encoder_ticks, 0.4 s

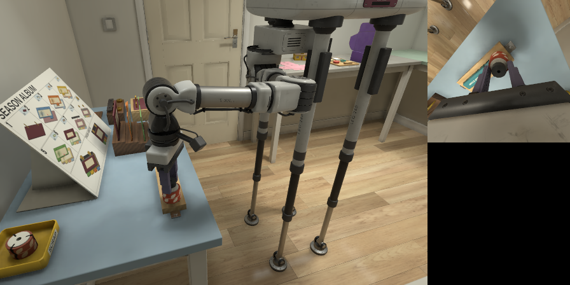R joints -81 96 84 80 85 97 -149, 685 387 70, 0 -1 -100, 50 87 -1, 37. Torso joints 542. Base. Camera 732 882 460, -27 -83 -49, -95 31 -1
1122,3143,3000,2956,3010,3154,349,37,542,0,0,2048

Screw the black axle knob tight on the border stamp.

1122,3143,3000,2956,3010,3154,352,0,542,0,0,2048
